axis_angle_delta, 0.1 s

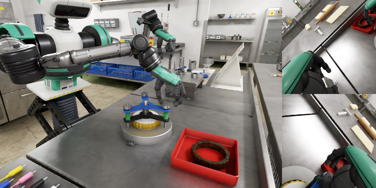R 648 11 127, 0 0 -100, 86 51 0, 34, tips 22 24 124, 24 72 125, 6 73 125, -10 40 66, -22 39 59. L 489 284 237, 7 -1 -100, -100 6 -7, 20, tips 15 -23 124, 15 -71 126, 6 -44 74, -10 -41 66, -22 -39 59. Base. Camera 904 -508 369, -55 76 -35, 81 58 0

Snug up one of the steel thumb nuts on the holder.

right position: 0.2 -1.0 0.0; rotation: 0.14 0.01 0.99 2.1; gripper: 3.6; thumb: -0.6 -0.3 0.0; index: 0.0 0.0 0.0; middle: 0.0 0.0 0.0; ring: 0.0 0.0 0.0; little: 0.0 0.0 0.0
left position: 0.0 -0.2 0.0; rotation: 0.98 0.19 -0.02 0.1; gripper: 2.0; thumb: 0.0 -0.1 0.0; index: -0.1 0.0 0.0; middle: 0.0 0.0 0.0; ring: 0.0 0.0 0.0; little: 0.0 0.0 -0.1
base: 0.0 0.0 -0.1
